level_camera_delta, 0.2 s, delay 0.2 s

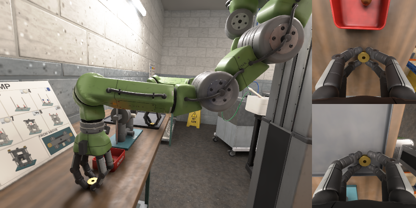R -6 299 941, 0 100 0, 98 0 -18, 11, tips 18 -12 147, 18 15 146, -18 14 147, -18 -15 146. L -159 302 396, 0 100 0, 98 0 -18, 6, tips 18 11 147, 18 -11 147, -18 -13 147, -18 11 147. Base. Camera 318, 1 18 98, 100 -6 0

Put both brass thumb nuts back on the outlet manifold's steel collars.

R500496500500500500493t500505498i500496499m500494498r500505499 L500495500500500500494t500492496i500511495m500509496r500489495 B500500500
